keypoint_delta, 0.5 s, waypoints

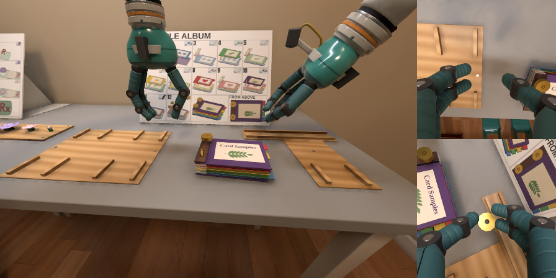R 143 104 302, -44 83 35, 40 -17 90, 17, tips 0 -18 145, 12 14 145, -12 18 147. L -103 103 300, 0 100 -1, 100 0 -7, 39, tips 0 29 145, 12 -28 147, -12 -28 147. Base. Head -3 30. Camera 188, 0 50 87, 100 0 0

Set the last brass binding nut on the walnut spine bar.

R408498461481490466452494443t500503499i500500500m500494498 L501500499505499500496499502t500500500i500500500m500500500 B500500500
